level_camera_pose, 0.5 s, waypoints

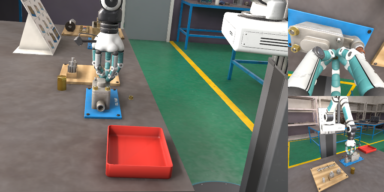R -97 350 1106, -1 100 0, 56 1 83, 10, tips 0 -11 146, 11 -3 148, 7 11 147, -10 12 147, -15 -6 148. Camera 441, 3 35 94, 100 -9 0
R476588526499600500556501583010t500500500i500500500m500500500r500500500l500500500

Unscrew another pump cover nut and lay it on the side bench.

R476588526500600500455500589000t500504498i489503494m494492495r507492495l511504494
